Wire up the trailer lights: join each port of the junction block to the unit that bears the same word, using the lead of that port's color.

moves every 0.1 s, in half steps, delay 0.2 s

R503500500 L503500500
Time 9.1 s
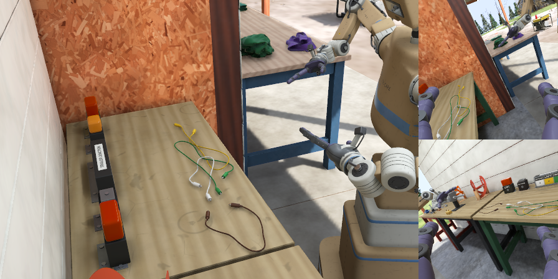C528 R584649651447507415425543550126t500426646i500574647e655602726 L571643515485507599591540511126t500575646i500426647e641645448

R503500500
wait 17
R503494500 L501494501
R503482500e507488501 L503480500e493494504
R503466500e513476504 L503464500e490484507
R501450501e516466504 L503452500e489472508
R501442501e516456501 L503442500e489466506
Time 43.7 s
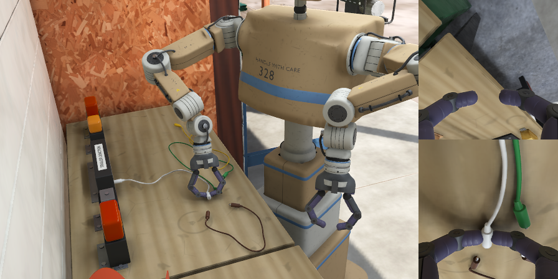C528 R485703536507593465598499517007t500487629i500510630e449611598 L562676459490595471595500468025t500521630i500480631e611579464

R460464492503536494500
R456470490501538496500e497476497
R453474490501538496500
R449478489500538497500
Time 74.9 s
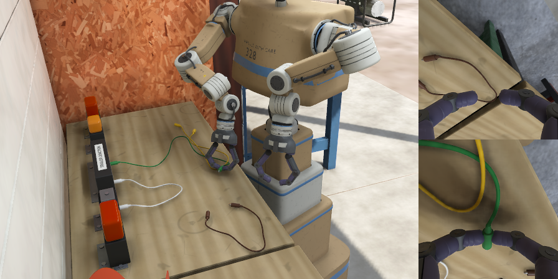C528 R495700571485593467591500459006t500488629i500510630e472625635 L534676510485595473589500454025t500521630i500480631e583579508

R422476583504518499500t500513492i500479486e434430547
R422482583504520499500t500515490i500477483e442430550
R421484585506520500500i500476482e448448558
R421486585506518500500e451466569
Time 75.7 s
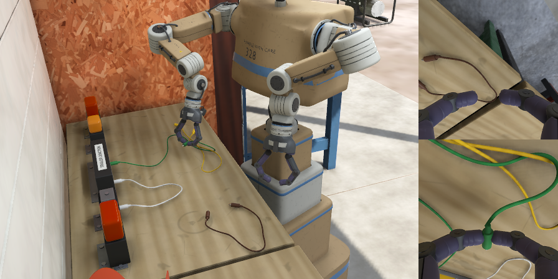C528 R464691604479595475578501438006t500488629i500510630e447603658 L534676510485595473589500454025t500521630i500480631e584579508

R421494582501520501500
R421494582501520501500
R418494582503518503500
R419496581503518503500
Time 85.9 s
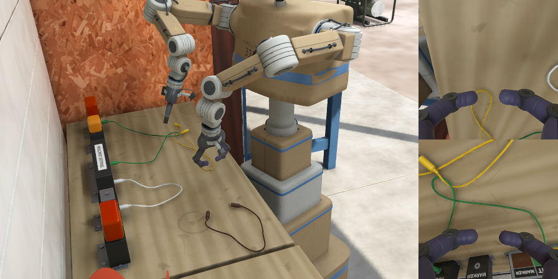C528 R446676625469595501496500400024t500480630i500520630e448577661 L488687561496596528408507460025t500521630i500480631e540588533

L490518524507530510500e486534517
L496516516506524508500
L501514510506516506500
L503506506503510503500
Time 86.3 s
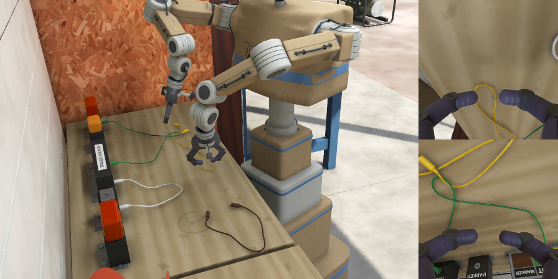C528 R446676625469595501496500400024t500480630i500520630e448577661 L484690567497594533401502484025t500521630i500480631e536593538

hold
hold
hold
hold
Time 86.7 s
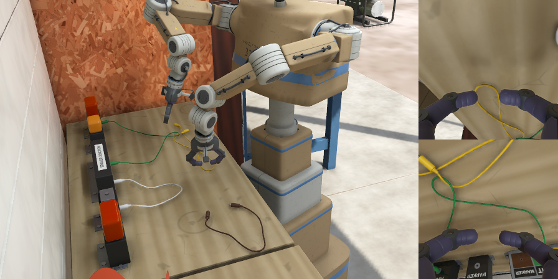C528 R446676625469595501496500400024t500480630i500520630e448577661 L484692568498593536400500493025t500521630i500480631e535595539

hold
L506496500
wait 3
B500500498
B500500490
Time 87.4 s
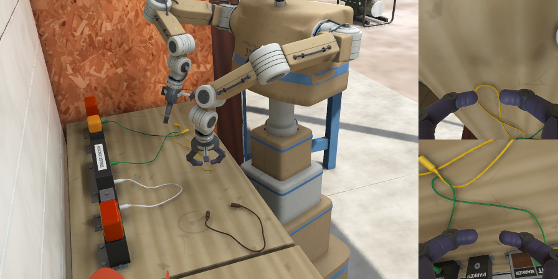C528 R446676625469595501496500400024t500480630i500520630e448577661 L484692568498593536400500493025t500521630i500480631e536595539

B500500479
B500500468
B500500458
B500500448
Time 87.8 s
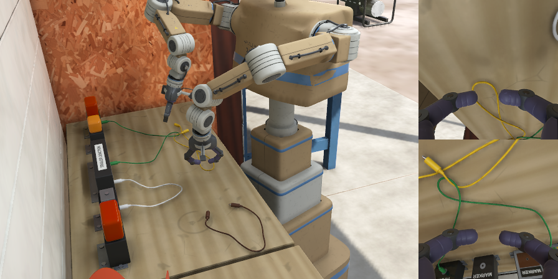C528 R446676629469595503492500400024t500480630i500520630e448577664 L482692571499593536400500496025t500521630i500480631e533595539

B500500439
B500499432
B500499426
B500500421
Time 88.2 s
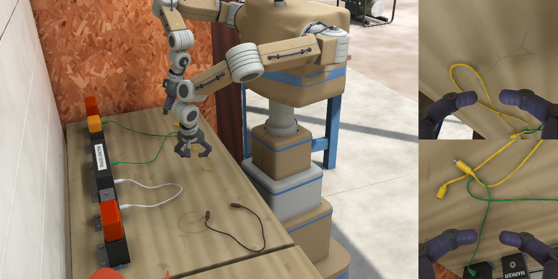C528 R446676647470595507477500403024t500480630i500520630e453577679 L472692584505593535401500512025t500521630i500480631e519595544

B500500416
B501500415
B501500414
B500500416
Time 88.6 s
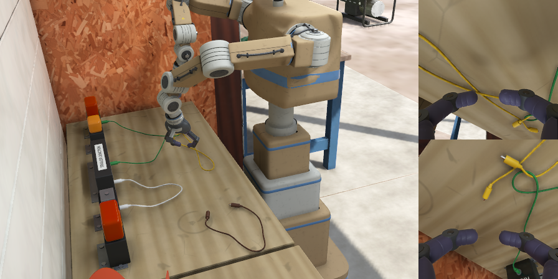C528 R451676672473595514456500410024t500480630i500520630e465577702 L463692605513593533406501534025t500521630i500480631e500595555

B500499419
B500499426
B500500432
B500500438
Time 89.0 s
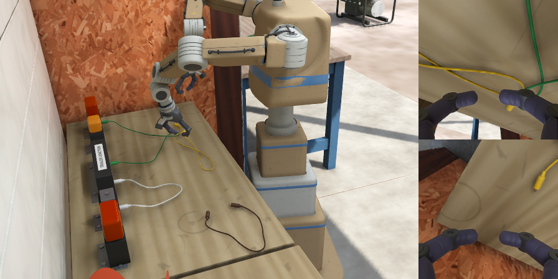C528 R463676697476595520436500423024t500480630i500520630e483577722 L458692628520593530416501555025t500521630i500480631e482595572

B500500448
B500500458
B500500468
B500500479
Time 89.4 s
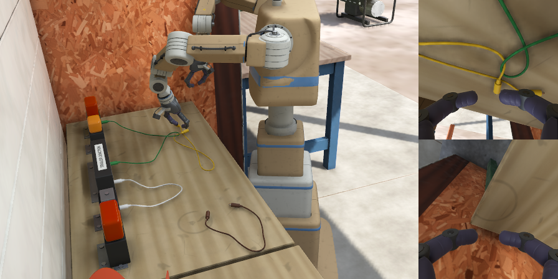C528 R474676712480595523424500435024t500480630i500520630e499577735 L458692646525593526427501568025t500521630i500480631e472595586

B500500490
hold
hold
L517510511t500499500i500501500
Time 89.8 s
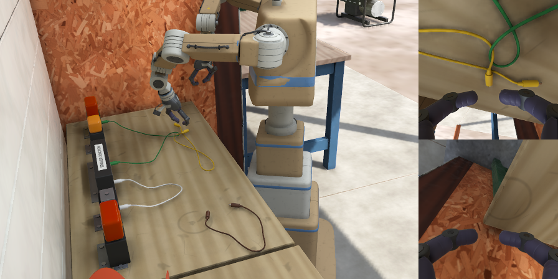C528 R478676717481595524421500439024t500480630i500520630e506577738 L458692651526593524430501572025t500521630i500480631e469595592

L530524527500502500500t500497499i500504499
L535538533501504501500t500499500i500501500
L528546525t500497499i500504498
L517546514t500499500i500500501e514552523
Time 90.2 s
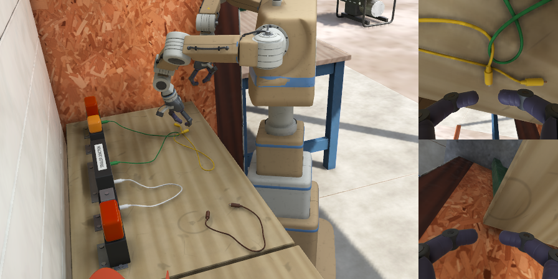C528 R478676716481595524421500439024t500480630i500520630e506577738 L462695654526593524431501572021t500519630i500482630e469597595

L507538501i500500501
L497522492500500500500i500499501
L492506486t500501500
L489500486
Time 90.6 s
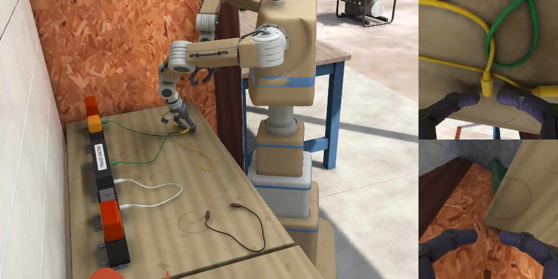C528 R478676716481595524421500439024t500480630i500520630e506577738 L464705657526593525431500573019t500518630i500482631e472606599

L490502484
L493502487i500499500e503516500
hold
hold
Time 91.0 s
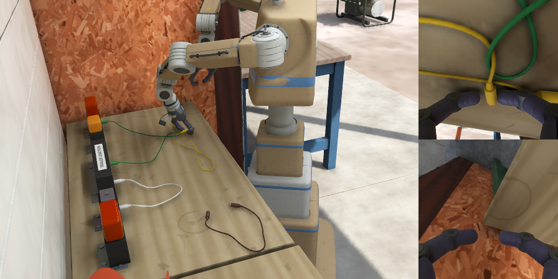C528 R478676716481595524421500439024t500480630i500520630e506577738 L462705655526593525432500573019t500518629i500483630e472607598

Lt500500501
Li500498501
Lt500496501i500504501
hold
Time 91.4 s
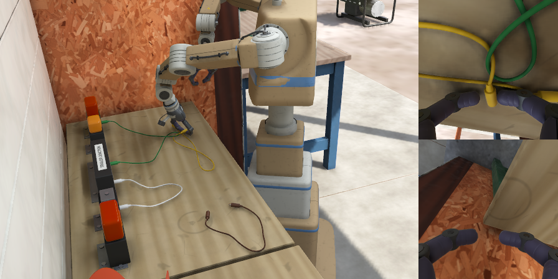C528 R478676716481595524421500439024t500480630i500520630e506577738 L461705655526593525432500573019t500518629i500483630e472608598

Lt500496501
Lt500497500i500504500
Li500505500
Lt500501499i500502499
